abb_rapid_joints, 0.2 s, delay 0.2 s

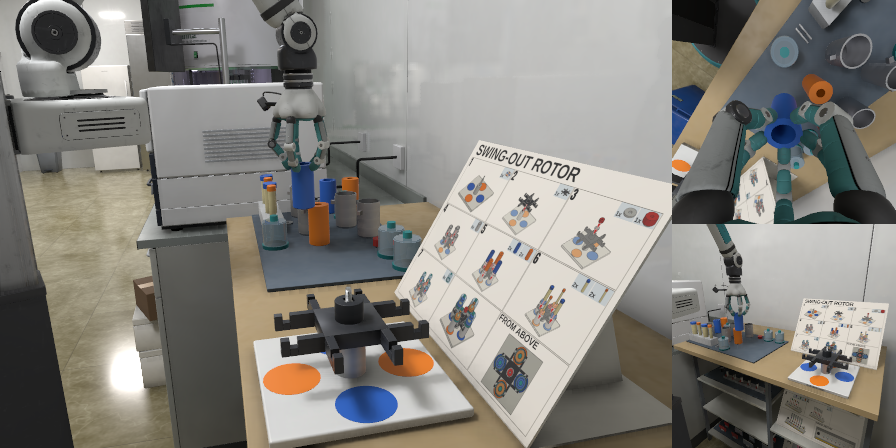R joints 16 20 126 1 33 17, 460 -108 206, 0 1 -100, 83 -55 -1, 40, tips 0 -27 146, 25 -8 146, 17 22 146, -17 24 146, -28 -9 146. Torso joints 839. Base. Camera -87 -1059 376, 53 80 -27, 83 -56 -3
MoveAbsJ [15.6,20.3,126.3,1.3,33.4,16.9], vmax, fine, tool0;
g_MoveTo 40.1;
Set_thumb [0.0,-26.6,146.4];
Set_index [24.6,-8.2,145.7];
Set_middle [17.1,22.2,145.9];
Set_ring [-17.3,24.0,146.3];
Set_little [-28.2,-8.6,146.2];
Set_torso [839.2];
Set_base [0.0,0.0,0.0];

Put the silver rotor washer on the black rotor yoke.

MoveAbsJ [17.5,31.3,125.9,0.5,22.8,18.2], vmax, fine, tool0;
g_MoveTo 25.4;
Set_thumb [0.0,-10.3,138.7];
Set_index [5.6,-2.2,135.6];
Set_middle [3.3,4.1,134.5];
Set_ring [-2.7,4.9,135.2];
Set_little [-5.2,-3.5,134.2];
Set_base [-0.1,-0.1,0.0];
